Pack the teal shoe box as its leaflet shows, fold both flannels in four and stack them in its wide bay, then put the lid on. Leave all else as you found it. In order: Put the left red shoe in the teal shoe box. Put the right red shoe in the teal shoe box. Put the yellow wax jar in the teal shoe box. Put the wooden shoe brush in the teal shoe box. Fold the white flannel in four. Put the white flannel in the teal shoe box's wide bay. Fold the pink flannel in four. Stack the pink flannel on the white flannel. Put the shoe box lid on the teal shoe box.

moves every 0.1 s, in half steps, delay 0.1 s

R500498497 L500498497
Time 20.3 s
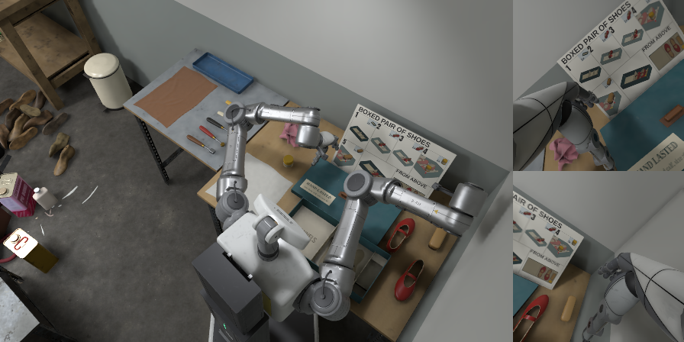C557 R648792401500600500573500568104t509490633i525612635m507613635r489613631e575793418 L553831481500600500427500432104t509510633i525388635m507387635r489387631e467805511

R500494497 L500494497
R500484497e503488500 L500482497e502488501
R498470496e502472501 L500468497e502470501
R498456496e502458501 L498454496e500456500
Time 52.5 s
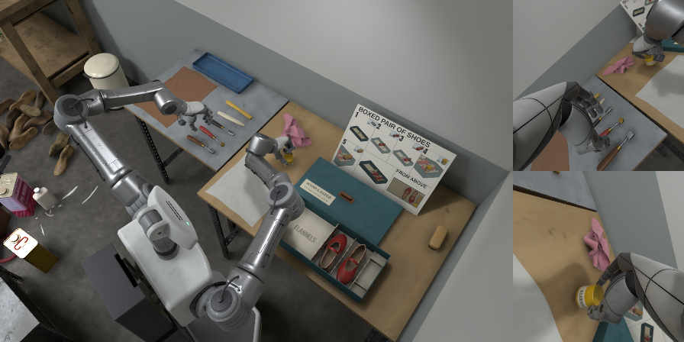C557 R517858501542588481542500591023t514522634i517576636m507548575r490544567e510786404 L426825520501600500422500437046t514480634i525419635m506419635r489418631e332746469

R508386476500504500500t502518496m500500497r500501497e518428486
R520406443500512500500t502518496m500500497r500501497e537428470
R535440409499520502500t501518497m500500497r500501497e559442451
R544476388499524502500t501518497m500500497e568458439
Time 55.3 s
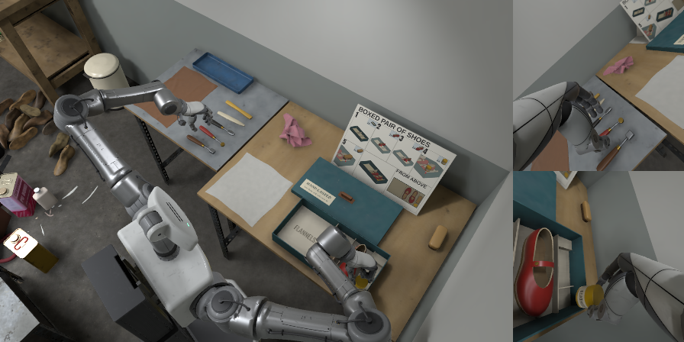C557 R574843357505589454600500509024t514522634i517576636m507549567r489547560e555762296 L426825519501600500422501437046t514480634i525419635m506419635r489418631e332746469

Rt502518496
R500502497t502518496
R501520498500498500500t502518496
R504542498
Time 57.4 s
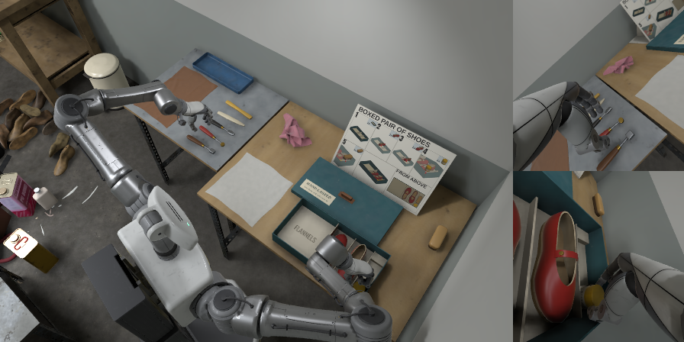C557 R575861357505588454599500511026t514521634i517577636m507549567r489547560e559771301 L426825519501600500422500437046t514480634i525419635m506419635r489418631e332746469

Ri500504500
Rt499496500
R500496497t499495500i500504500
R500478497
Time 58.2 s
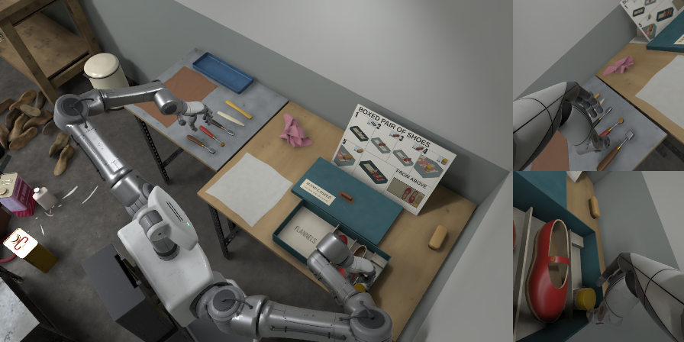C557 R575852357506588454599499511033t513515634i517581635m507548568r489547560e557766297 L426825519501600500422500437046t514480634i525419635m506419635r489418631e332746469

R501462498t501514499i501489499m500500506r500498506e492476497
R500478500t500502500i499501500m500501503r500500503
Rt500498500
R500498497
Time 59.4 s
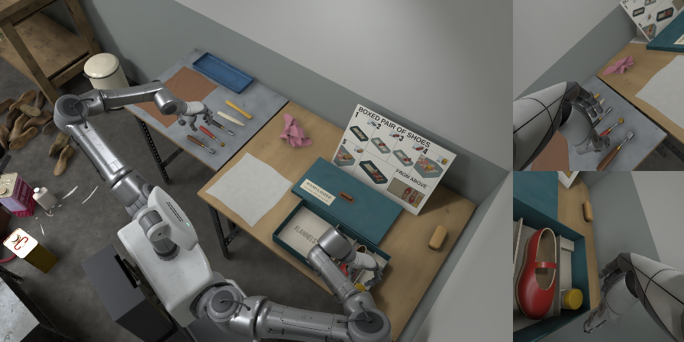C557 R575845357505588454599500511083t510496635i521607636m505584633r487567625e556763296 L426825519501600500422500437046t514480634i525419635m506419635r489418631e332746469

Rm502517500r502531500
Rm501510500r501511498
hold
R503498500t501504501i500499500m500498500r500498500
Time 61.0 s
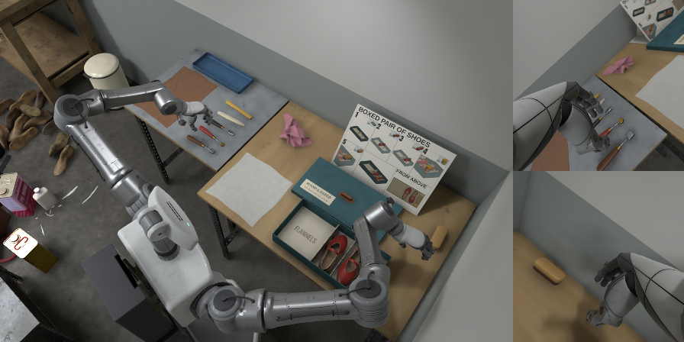C557 R630842389529596497582474450057t513514634i525588636m506587635r488588631e561776323 L426825519501600500422501437046t514480634i525419635m506419635r489418631e332746469

R565496533520520483500i500499500
R545494523514514485500
R524496511507506490500
R506498502504502495500
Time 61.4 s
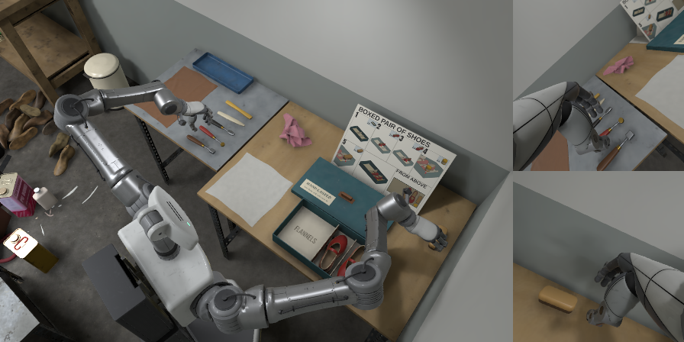C557 R641841396536593503574473438056t513515634i525587636m506587635r488588631e561780332 L426825520501600500422500437046t514480634i525419635m506419635r489418631e332746469

R500500497
hold
hold
B507501500
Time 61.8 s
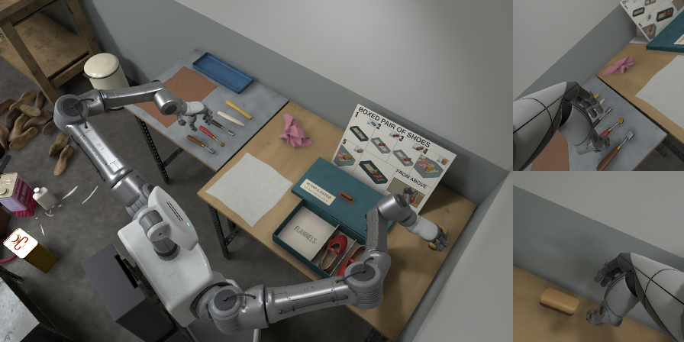C557 R641841396537593504573473438056t513515634i525587636m506587635r488588631e561781333 L426825519501600500422501437046t514480634i525419635m506419635r489418631e332746469

B519502500
B530503501
B537504501
B536504500
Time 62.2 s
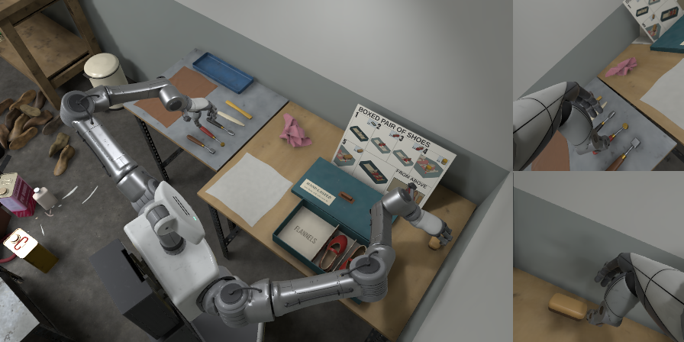C557 R648841403538593504573473438056t513515634i525587636m506587635r488588631e566781339 L432825526501600500422501437046t514480634i525419635m506419635r489418631e337746474

B528503500
B515502501
hold
hold
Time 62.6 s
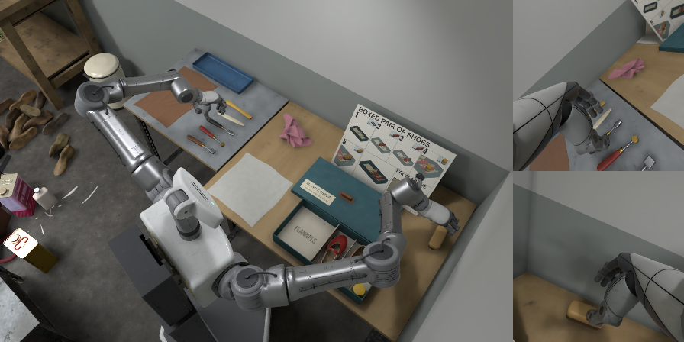C557 R655842411537593504573473438056t513515634i525587636m506587635r488588631e574781347 L439825534500600500422500437046t514480634i525419635m506419635r489418631e345745482

hold
hold
hold
hold
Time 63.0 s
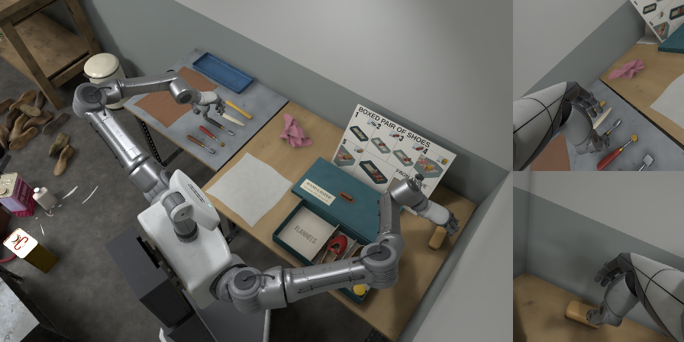C557 R655842410537593504574473438056t513515634i525587636m506587635r488588631e574781347 L439825533501600500422500437046t514480634i525419635m506419635r489418631e345746482

hold
hold
hold
R507528498
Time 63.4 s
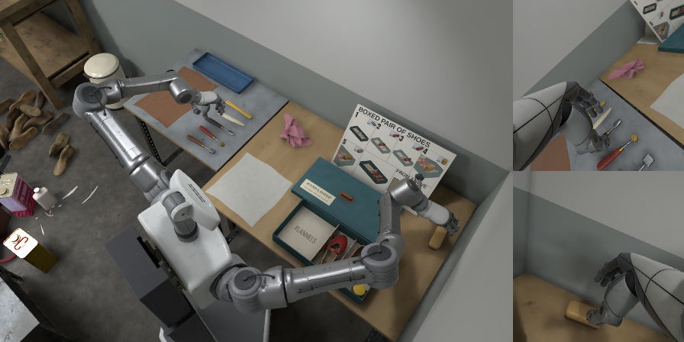C557 R654841410538593504573473438056t513515634i525587636m506587635r488588631e574781347 L438825533501600500422501437046t514480634i525419635m506419635r489418631e345746482

R514556498500502500500
R520570497
R521568498502502501500
R520558497e495546534
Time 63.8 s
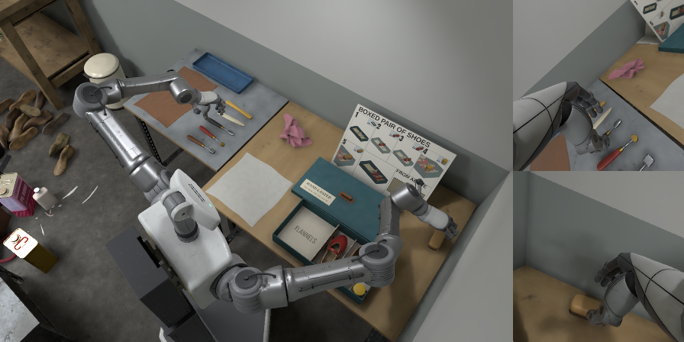C557 R658853410537593503573473437056t513515634i525587636m506587635r488588631e574788350 L439825533501600500422500437046t514480634i525419635m506419635r489418631e345746482

R517546498e493536530
R514538498e492532527
R511530498
R506516499
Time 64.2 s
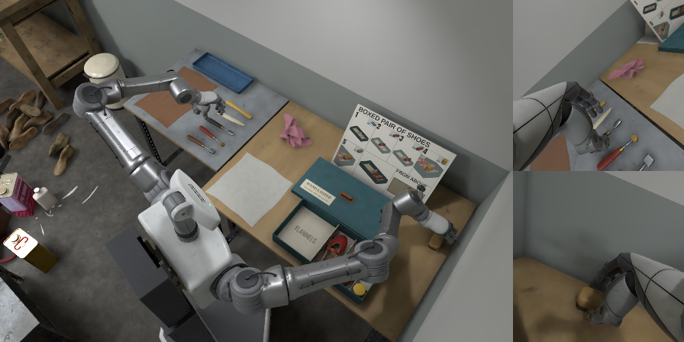C557 R662864411536593504573474437056t513515634i525587636m506587635r488588631e572797357 L438825533501600500422501437046t514480634i525419635m506419635r489418631e344746482

hold
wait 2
Rt500501500i500498500m500498500r500498500
Rt501505500i500495500m500495500r500495500
Rt501508500i500492500m500492500r500492500
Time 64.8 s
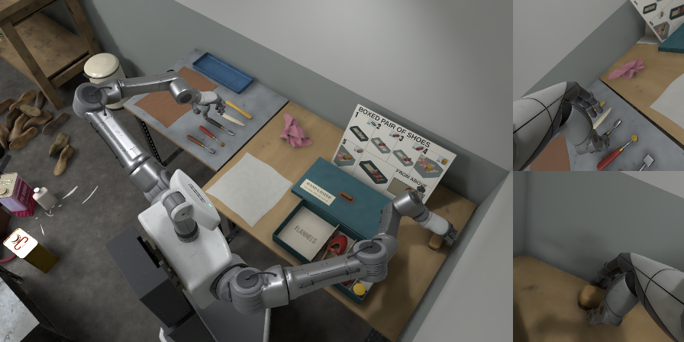C557 R662865411537593504573474437054t513515634i525586636m506586635r488587631e572798357 L438825533501600500422501437046t514480634i525419635m506419635r489418631e344746482

Rt502510500i500490500m500490500r500490500
Rt502510500i500489500m500489500r500489500
Rt502510500i500489500m500489500r500489500
Rt500498500i500493500m500501500r500501500
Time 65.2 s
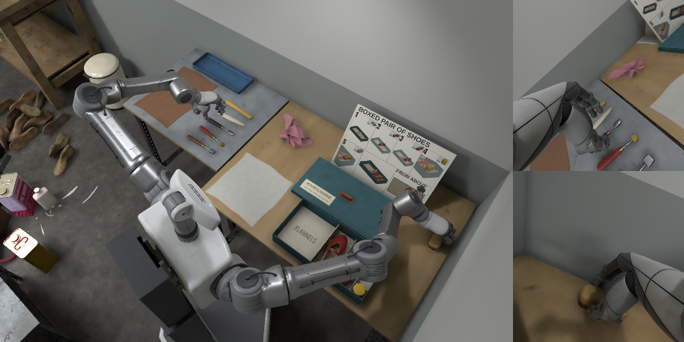C557 R662864411537593504573474437036t514523635i525574636m506575636r488575632e572797357 L438825533501600500422501437046t514480634i525419635m506419635r489418631e345746482

Rt501507499i499497499m500498499r500498499
Rt502518495i499494497m500496497r500497499
Rt503527493i498489496m500492497
Rt503528492i499486496m500492497
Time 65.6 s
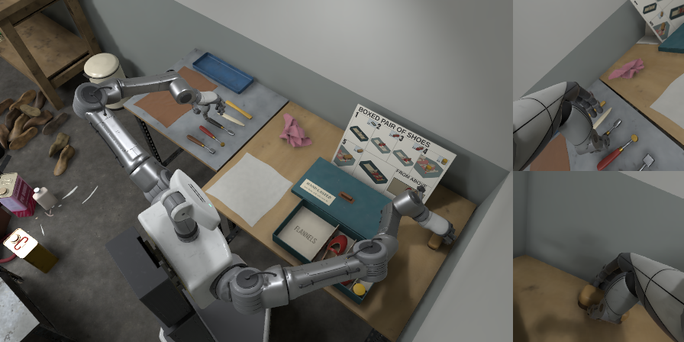C557 R662864411537593504573474437035t514523634i525573636m506575636r488576632e572797357 L438825533501600500422500437046t514480634i525419635m506419635r489418631e345746482

Rt503527493m500491498r500495499e497528498
Rt502527493e494552491
Rt502526493i498487496m500490497e492562491
Rt502526492e488562496
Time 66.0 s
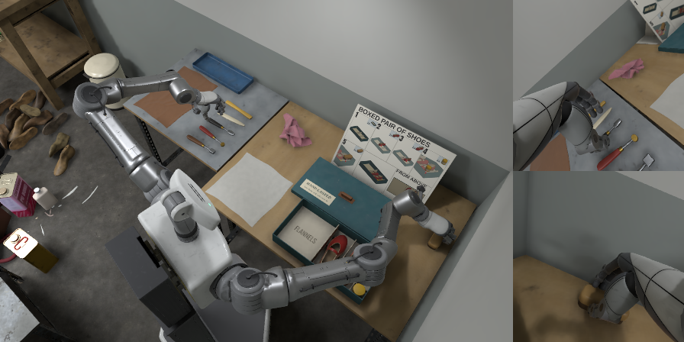C557 R662864411537593504573474437033t514524634i525571635m506575636r488576632e572802355 L438825533501600500422500437046t514480634i525419635m506419635r489418631e345746482

Rt502526492e486560502
Rt502526493e483562510
Rt502526493e481558516
Rt502526493e478554519
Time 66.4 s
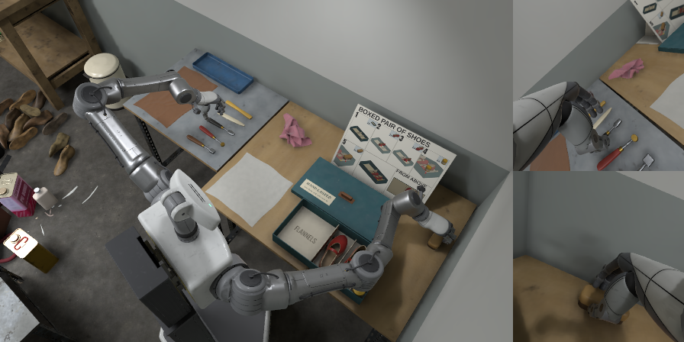C557 R662864411537593504573474437032t514524634i525571635m507575636r488576632e570814354 L438825533501600500422500437046t514480634i525419635m506419635r489418631e344746482

Rt502526493e478550523
Rt502526493e475548526
Rt502526493i499488497e474542531
Rt502526493e472538534
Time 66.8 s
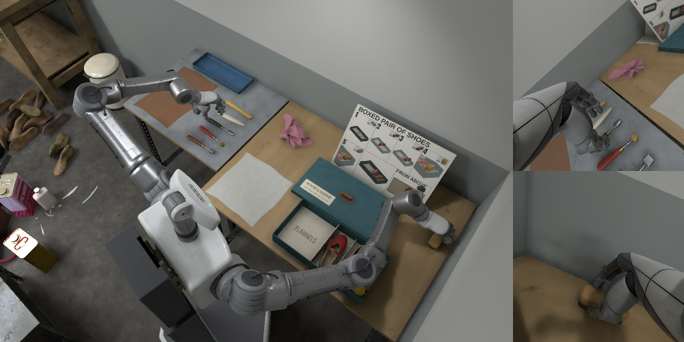C557 R662864411537593504573474437032t514524634i525571635m507575636r488576632e566824357 L438825533501600500422500437046t514480634i525419635m506419635r489418631e345746482

R500504497t502526493r501494498e471532538
R500504497498500499500t502526493e473526540
R498504496t502526493e473524540
Rt502527492r500495499e472520541
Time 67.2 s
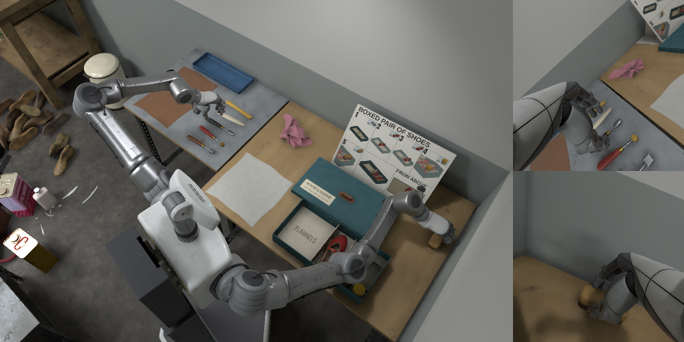C557 R662864411537593504573474437032t514524634i525571635m507575636r489575632e560832364 L438825533501600500422501437046t514480634i525419635m506419635r489418631e345746482

Rt502527492i498489497e473514542
Rt502527492e475508544
Rt502527493e476504542
R498488499t502526493e482494537
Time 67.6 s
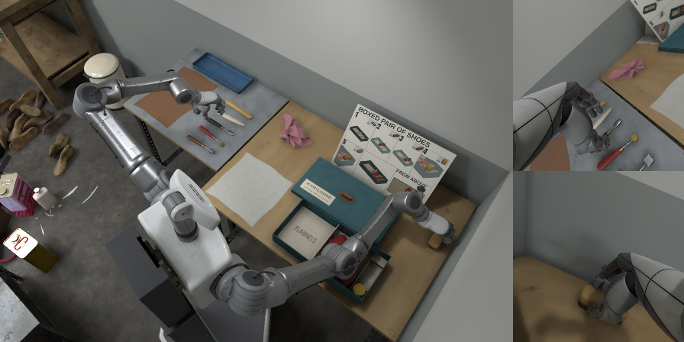C557 R662864410537593504573474437032t514524634i525571635m507575636r488576632e555835371 L438825533501600500422501437046t514480634i525419635m506419635r489418631e345746482

R498460499t502526493e494486525
R495424496t502525493i499489497m499489497r500494498e504480515
R492398494t499507498i500494498r500498500
R471396486497500498500t498503500i500494499m500496500r500499500
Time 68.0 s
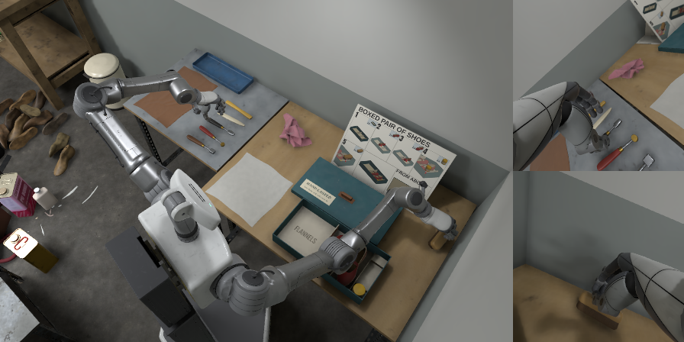C557 R661850410537593504573473437000t519548628i524560632m506564633r489570630e553833376 L439825533501600500422500437046t514480634i525419635m506419635r489418631e345746482

R439422472495500494500t497484506i501507503m501504503r500501501
R446462475t497488505i501507503m501503502r500498501
Rt498489504m500503502r500497501
hold
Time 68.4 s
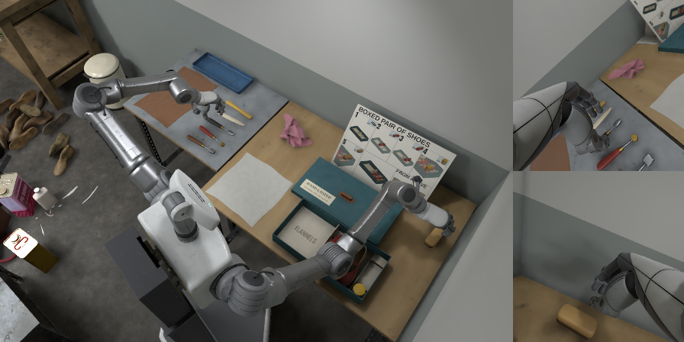C557 R653839406540591502572470437014t516536634i525565635m507567635r489569631e551840373 L438825533501600500422501437046t514480634i525419635m506419635r489418631e344746482

Rt500499500
hold
hold
R501508498503502502500t500498500i500503500m500502500r500503500
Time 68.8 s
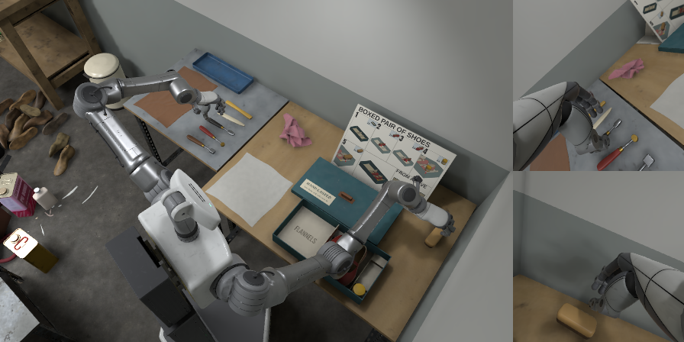C557 R653840406540592502572470437016t516535634i525566635m506567636r489567632e551839373 L438825533501600500422500437046t514480634i525419635m506419635r489418631e345746482

R506520502504506505500t499494500i500507500m500506500r500506500
R510528507505508506500t499491500i500509500m500509500r500509500
R511532508507510508500t498489500i500511500m500511500r500510500
R512536507508510509500t498489500i500511500m500511500r500511500
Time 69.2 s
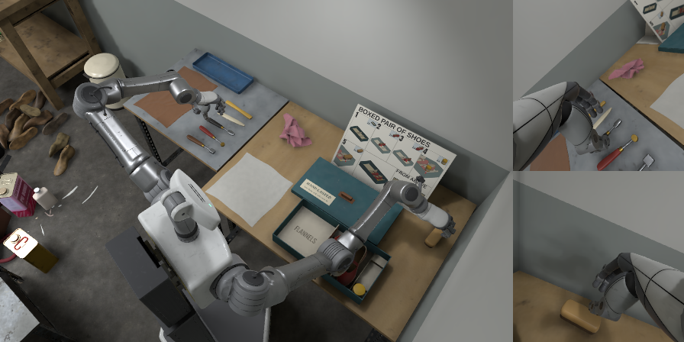C557 R655846408535593503570476432033t515526634i525575635m506576636r489576632e552836376 L439825533501600500422500437046t514480634i525419635m506419635r489418631e345746482

R511538506508510509500t498489500i500511500m500511500r500511500
R509534504506508505500
R509530502505506504500
R510528500
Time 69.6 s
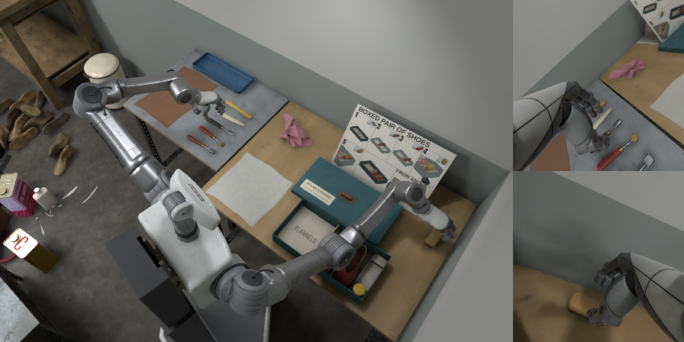C557 R657853410531595505566482427054t513516634i525586635m506586636r488587632e552832379 L438825533501600500422500437046t514480634i525419635m506419635r489418631e345746482

R508528499502502501500
R508528499
R508526499
R506522499
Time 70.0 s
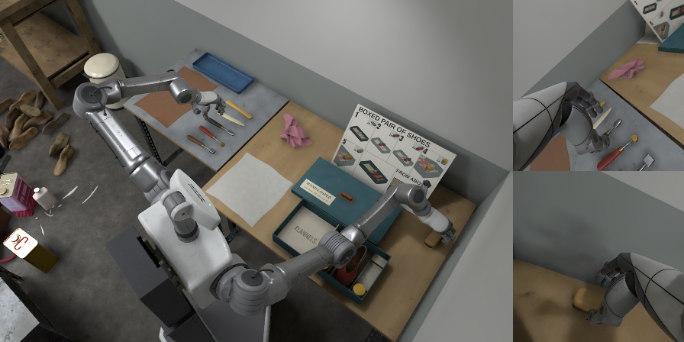C557 R659860411530595505566483427055t513515634i525586635m506587636r488587632e553830380 L438825533501600500422501437046t514480634i525419635m506419635r489418631e345746482

R504518498
R504516498
R505516496
R504514498
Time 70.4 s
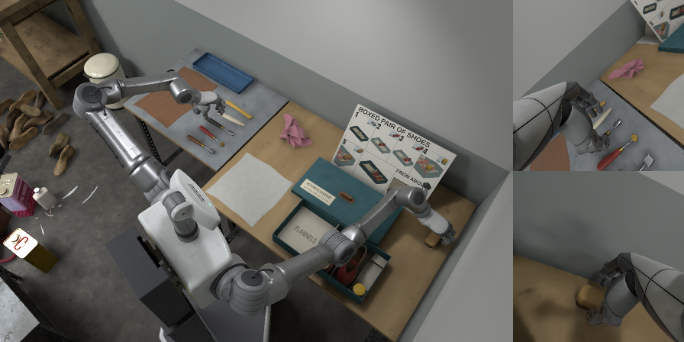C557 R660864411530595505566483427055t513515634i525586635m506587636r488587632e553829380 L438825533501600500422501437046t514480634i525419635m506419635r489418631e345746482

R502510497
R500506497
hold
hold
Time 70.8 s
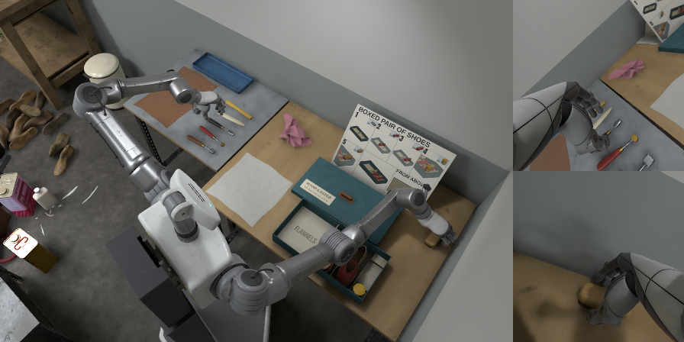C557 R661866411530595505566483427055t513515634i525586635m506587636r488587632e553828381 L438825533501600500422500437046t514480634i525419635m506419635r489418631e345746482

hold
Rt501505500i500497500m500496500r500496500
Rt501508500i500493500m500493500r500493500
Rt502511500i500490500m500490500r500490500
Rt502511500i500489500m500489500r500489500
Rt502510500i500489500m500489500r500489500
